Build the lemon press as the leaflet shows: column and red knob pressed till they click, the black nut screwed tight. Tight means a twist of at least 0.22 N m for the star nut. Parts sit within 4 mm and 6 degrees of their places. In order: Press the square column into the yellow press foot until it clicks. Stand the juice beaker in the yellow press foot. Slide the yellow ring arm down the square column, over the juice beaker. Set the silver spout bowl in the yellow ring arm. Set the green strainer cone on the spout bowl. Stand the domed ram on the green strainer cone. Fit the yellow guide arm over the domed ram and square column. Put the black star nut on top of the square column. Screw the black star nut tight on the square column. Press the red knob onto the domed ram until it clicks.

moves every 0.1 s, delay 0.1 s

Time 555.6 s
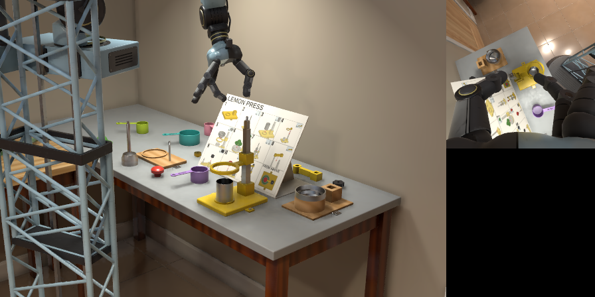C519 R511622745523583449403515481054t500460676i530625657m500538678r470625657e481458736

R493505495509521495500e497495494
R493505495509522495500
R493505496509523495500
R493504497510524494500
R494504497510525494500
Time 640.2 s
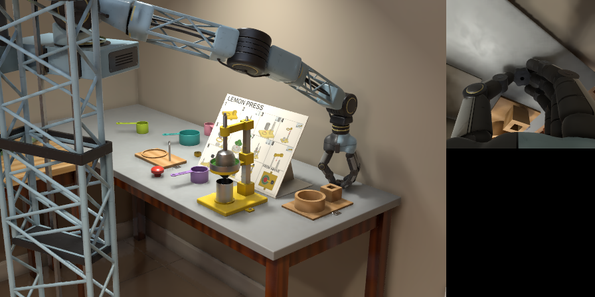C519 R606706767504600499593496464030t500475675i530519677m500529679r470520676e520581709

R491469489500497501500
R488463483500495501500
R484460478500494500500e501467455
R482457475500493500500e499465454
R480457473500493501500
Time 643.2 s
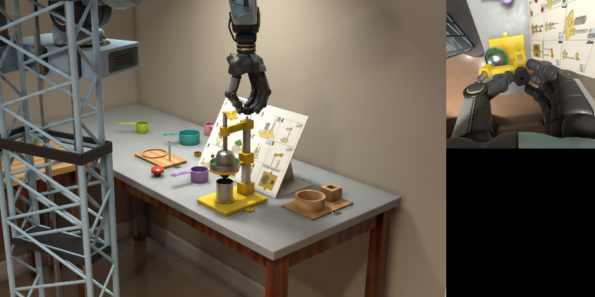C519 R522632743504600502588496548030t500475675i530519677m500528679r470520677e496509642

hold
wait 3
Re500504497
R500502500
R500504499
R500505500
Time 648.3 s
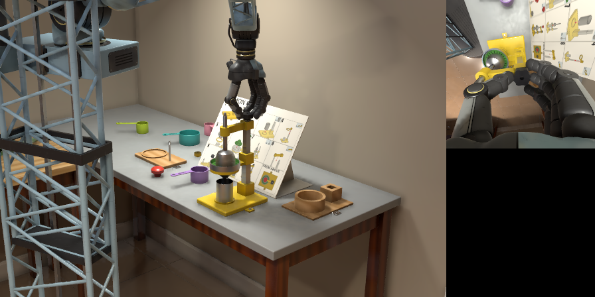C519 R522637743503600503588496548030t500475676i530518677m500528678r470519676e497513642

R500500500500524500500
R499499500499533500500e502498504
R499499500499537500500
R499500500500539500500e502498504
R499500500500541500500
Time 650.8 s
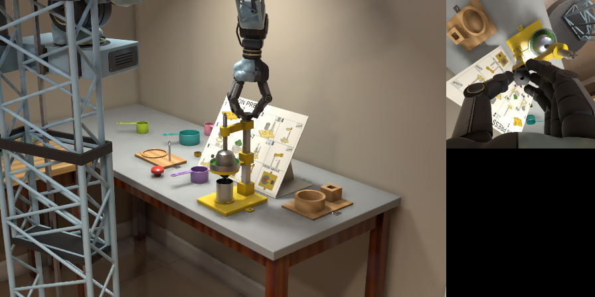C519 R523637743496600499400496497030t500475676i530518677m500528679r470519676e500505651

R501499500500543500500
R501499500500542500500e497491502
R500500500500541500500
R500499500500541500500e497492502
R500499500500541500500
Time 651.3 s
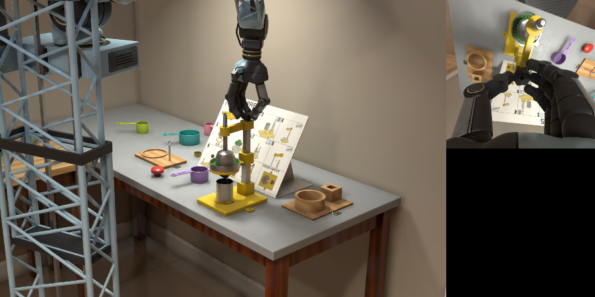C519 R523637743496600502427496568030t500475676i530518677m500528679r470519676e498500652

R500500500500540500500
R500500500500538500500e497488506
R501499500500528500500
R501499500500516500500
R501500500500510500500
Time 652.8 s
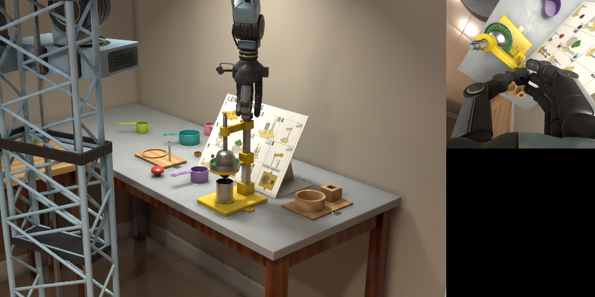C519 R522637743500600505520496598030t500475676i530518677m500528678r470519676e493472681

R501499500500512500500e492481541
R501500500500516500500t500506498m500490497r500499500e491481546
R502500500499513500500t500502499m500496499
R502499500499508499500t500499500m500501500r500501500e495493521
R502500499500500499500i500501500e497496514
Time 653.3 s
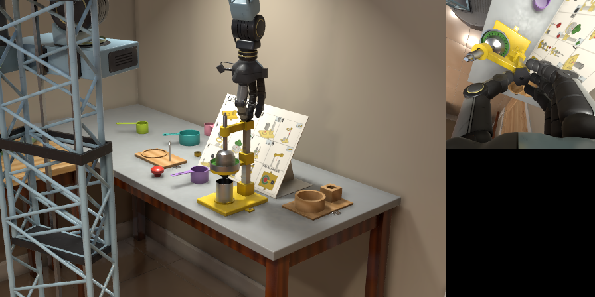C519 R522637743501600504541496591030t500474676i530518677m500528678r470519676e489463700

R501500500500491500500i500502500m500501500r500502500e499498506
R501500501500474500500t500499500m500501500r500502500
R501500501501459500500t500497500i500504500m500503500r500504500
R501500500501452500500t500494500i500509501m500506500r500508501
R500500501501452500500t500491500i500512501m500507500r500511501
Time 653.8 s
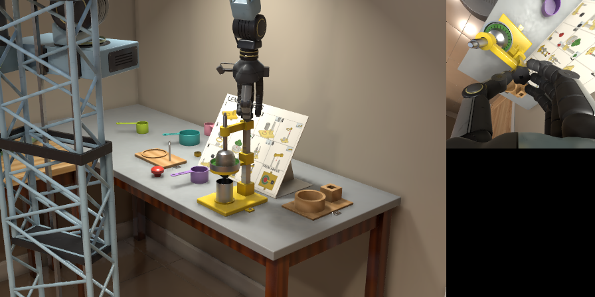C519 R523637743500600505510495599035t500471676i530520677m500530679r470521676e490464698

R500500502501453500500i500511501m500504500
R500500501501453500500t500496500m500501500r500506501
R500500500501454500500m500498499
R500500501501454500500t500501500r500502501
R500500501501454500500
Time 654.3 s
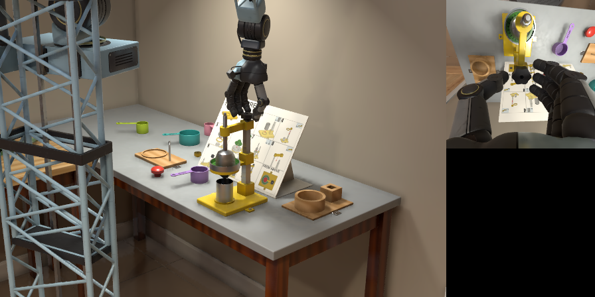C519 R523637743495600504430494571049t500464676i530533678m500535679r470532678e494473681

R500500501500453500500m500499500r500501500
R500500501500453500500
R500501502500453500500
R499501501500453500500e506515487
R499500501501452500500
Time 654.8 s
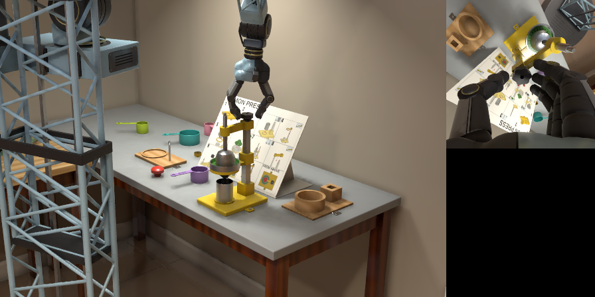C519 R523637744493600499401493491046t500464676i530533678m500534678r470533678e497482672

R499500501501453500500
R499500501500453499500
R498500501500453499500
R498500501500453500500e503509493
R499500500500453500500
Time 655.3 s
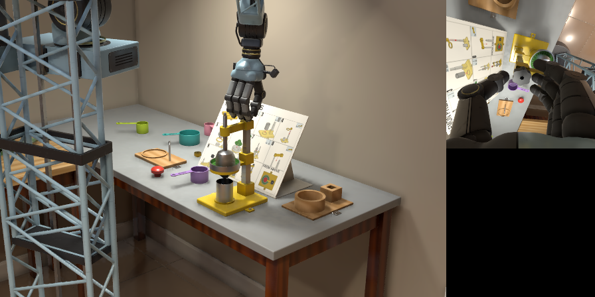C519 R523637744496600495444494418046t500464676i530533678m500534678r470533678e499488668

R499500500500453500500
R498500500500453500500
R498500500501454500500e499507490
R499500499501455500500
R499500499500456500500
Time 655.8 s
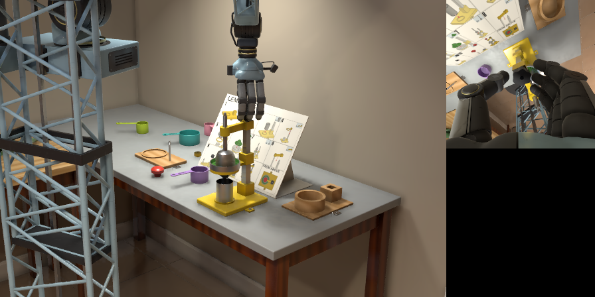C519 R522637744502600494527494404046t500464676i530533678m500534678r470533678e500491664

R499500500500456500500e499505491
R499500500500457500500
R499500498501458500500
R499500499501459500500
R499500499500460500500e497505489
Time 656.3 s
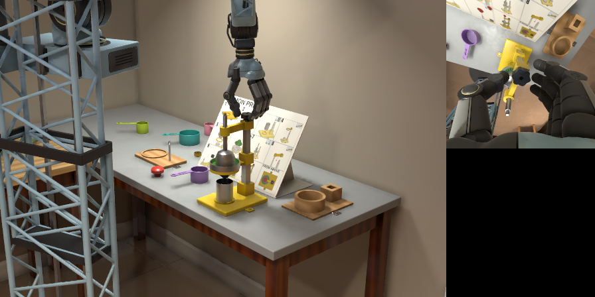C519 R522637744505600497588494453046t500464676i530533678m500534678r470533678e499494659

R500500499500460500500
R500500499501461500500
R500499499501461500500
R500500499500462500500e498506490
R500500500500466500500t500504500i500497500m500497500r500497500
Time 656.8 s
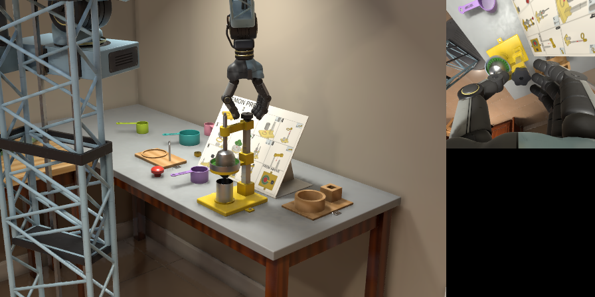C519 R522637743506600502594494532046t500464676i530533678m500534678r470533678e497496653

R501500500500474500500t500507500i500493500m500494500r500493500
R500500499500483500500t500510500i500490500m500491500r500490500
R500500500500492500500t500506500i500495500m500490500r500495500
R500500500t500501500i500495500m500501500r500495500
Rt500503499i500500499m500498499r500499500
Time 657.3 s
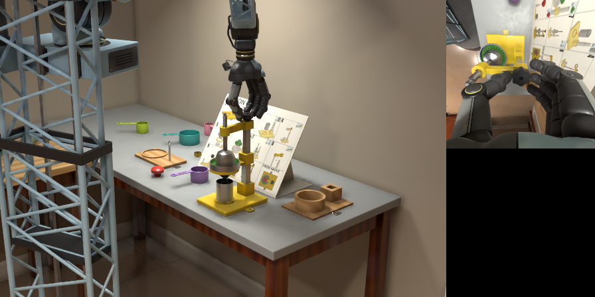C519 R522637743505600504578494562036t500470676i530525678m500530679r470525678e496497651

Rt500507497i500498499m500497498r500498499
R500500500500505500500t500511497i500497499m500493498r500497499
R500500500500516500500t500511497e501499502
R500499501500527500500
R500499502500534500500i500498499m500492498r500498499e502495508
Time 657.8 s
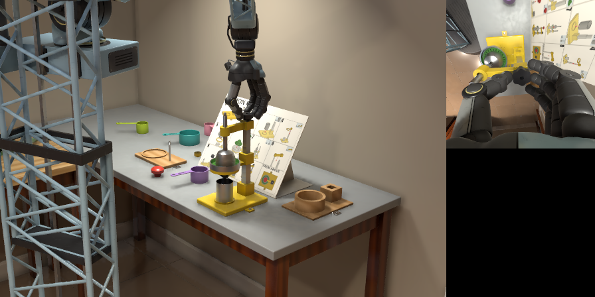C519 R522637743505600503587494550034t500473676i530522677m500530678r470522677e496497652

R500500502500537500500r500498499
R500500502500539500500t500508498i500498500m500493499e503496509
R500500502499541500500
R501500501499541500500r500499500e503497510
R501500501500542500500t500508498i500499500m500492498
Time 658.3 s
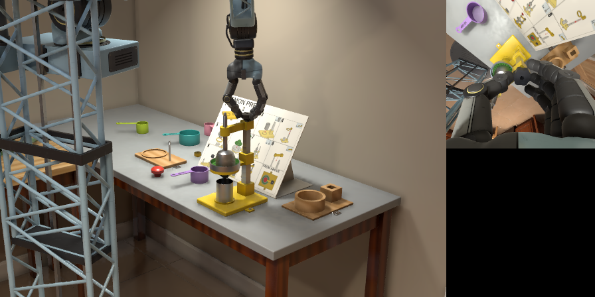C519 R522637744506600499598494482031t500475675i530520677m500528678r470520676e498494657

R501500501500542500500r500499500e503498508
R501500501500543500500i500499500r500499500
R501500501499543500500e503497509
R502500501499544500500m500491498r500499500
R502500501500544500500t500509497i500499500
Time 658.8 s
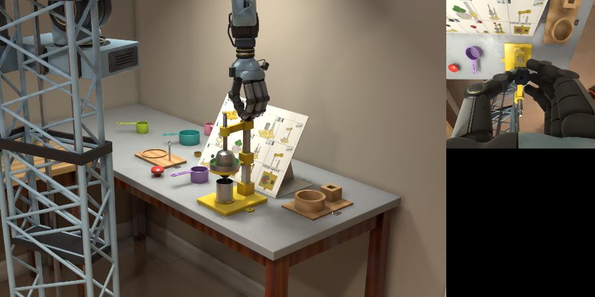C519 R522637744504600495556494418030t500475676i530519677m500529678r470519676e499493661

R501500500500544500500e501497506
R501500500500545500500
R502500500500546500500
R501500499499547500500e500495507
R501500499499547500500
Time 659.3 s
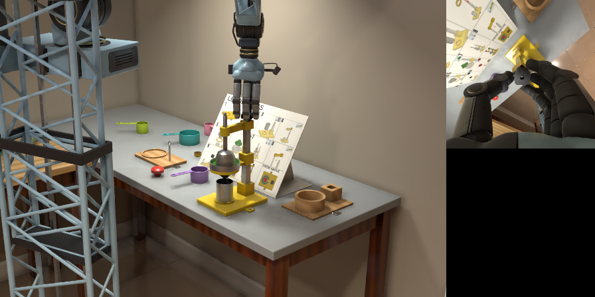C519 R523637744499600494476494403030t500475675i530518677m500529678r470518676e500490666

R501500499500547500500
R501500499500548500500
R500500499500548500500e497492505
R500500499500547501500
R500500498500547501500
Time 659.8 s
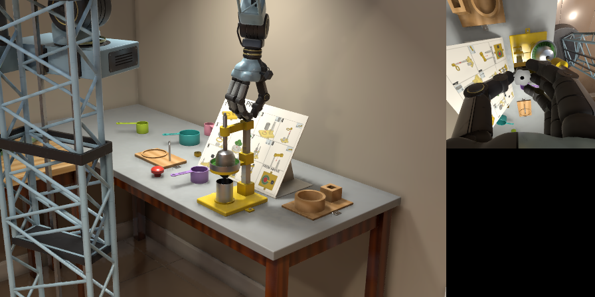C519 R523637744494600497410494457030t500475675i530518677m500529678r470518676e499486669

R500500499500548500500
R499500499500548500500e494485511
R499500499500547500500
R499500499500546500500e494485514
R499500500500546500500
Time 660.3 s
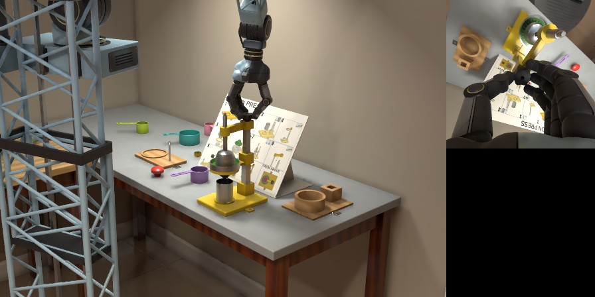C519 R523637743495600503413494550030t500476675i530518677m500529678r470518676e495477676

R499500500500546500500
R499500500500545501500
R498500501500545501500
R499500501500546500500e492483531
R499500502499547500500
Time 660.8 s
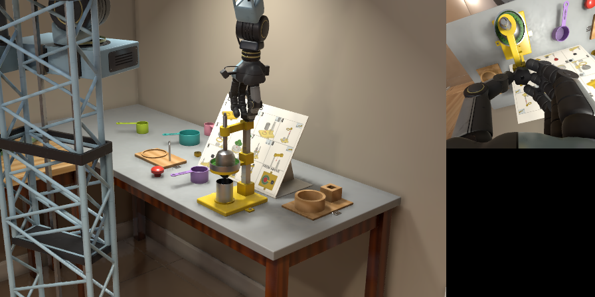C519 R523637742499600507480493598030t500476675i530518677m500529678r470518676e491468690

R499499502500544500500
R499500502500537500500t500507498
R500500502500528500500t500504499m500496499
R500500502500520500500t500501500m500501500e495493523
R501500502500508500500t500500499i500501500r500501500
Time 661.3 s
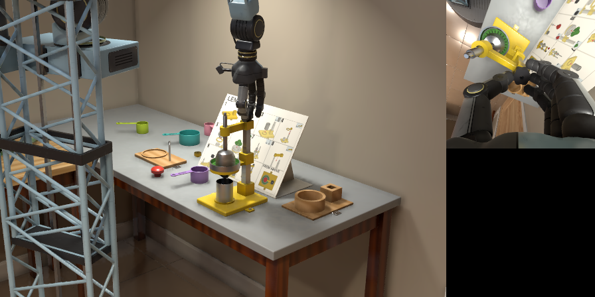C519 R522637743502600506538494592030t500474676i530518677m500528678r470518676e489462703

R501500502500496500500t500500499m500502500
R500500501500480500500t500500499i500502500m500502500r500502500
R501500501500463500500i500503500m500503500r500503500
R502500500500453500500t500496500i500507500m500505500r500507500
R502500500500450500500t500492500i500512501m500507500r500511501
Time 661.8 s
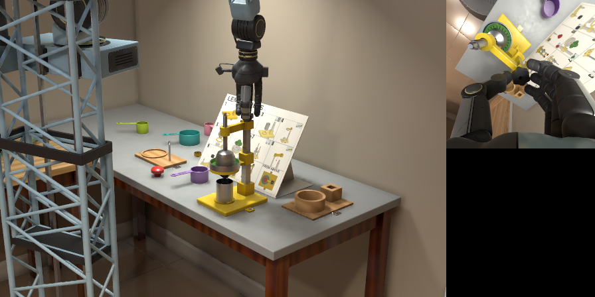C519 R522637743500600506499494600038t500471676i530521677m500532679r470522676e490465696

R501501501500450500500t500491500i500511501m500505499r500511501
R501501501501452500500i500508501m500502499r500508501
R501500501501453500500t500498500m500499500
R501500500500453500500i500502500m500498500r500502501
R500500501500452500500m500498500
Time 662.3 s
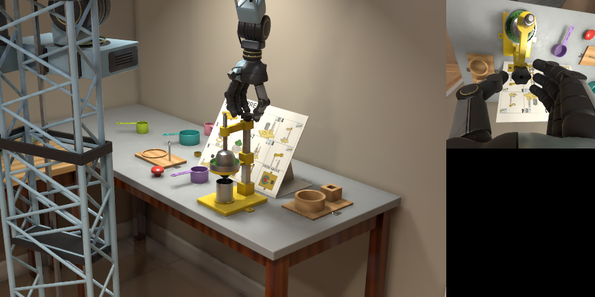C519 R523637743495600504421493561049t500463676i530532678m500535678r470533678e495475680

R500500502501452500500t500501500i500501500m500498500
R500500501501453500500
R500500501500453499500
R499500501500453499500
R498500501500453500500e505514489
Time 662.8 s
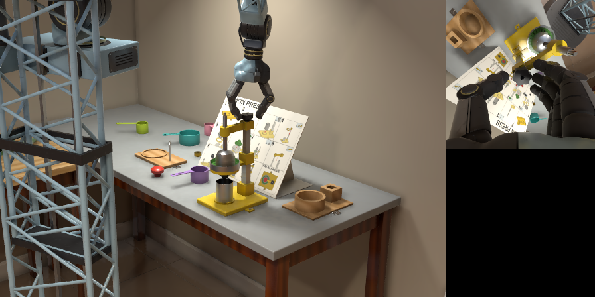C519 R523637744494600499403494477047t500464676i530533678m500534678r470533678e498483672

R499500501500453500500
R500500501500453500500
R499500501500453500500
R498500501500453500500e503510492
R498500500501453500500
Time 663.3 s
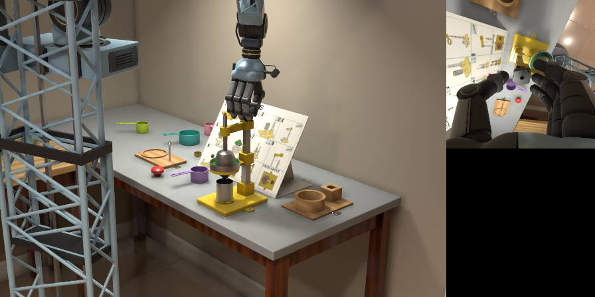C519 R523637744496600494448493415047t500464676i530533678m500534678r470533678e499487669

R499500500501452500500
R498501500500453500500
R498500500500454499500
R499500500501455499500e499505491
R499500499500456500500
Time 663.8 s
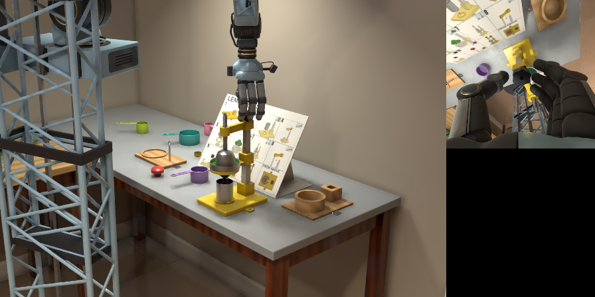C519 R522637744502600494532493405047t500464676i530533678m500534678r470533678e500491665

R499500499500456500500e499506490
R499500500500457500500
R499500499501458500500
R499500499501459500500e496503490
R500500499500459500500
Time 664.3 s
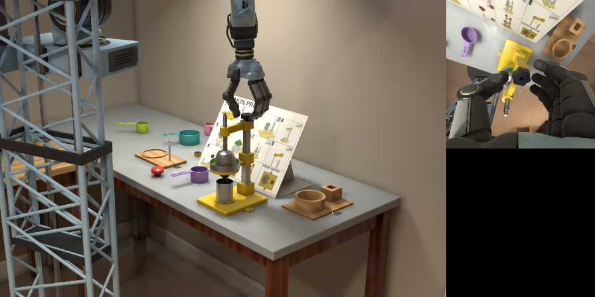C519 R522637744506600498590494457047t500464676i530533678m500533678r470533678e499493660

R500500499500460500500e497505490
R500499499500461500500
R500500499500461500500
R500500499500462500500e498506489
R500500500501465500500t500502500i500498500m500498500r500497500
